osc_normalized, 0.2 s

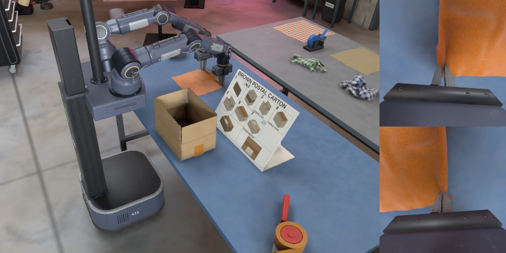R 663 -94 14, 0 0 -100, 100 1 0, 2. L 662 121 14, 1 0 -100, -100 0 -1, 7. Base. Camera -367 -1591 1083, 38 69 -61, 88 -47 1

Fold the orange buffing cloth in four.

[0.022, -0.002, -0.001, 0.000, 0.000, 0.000, 0.65, 0.018, 0.004, 0.000, 0.000, 0.000, 0.000, 0.64, 0.000, 0.000, 0.000]
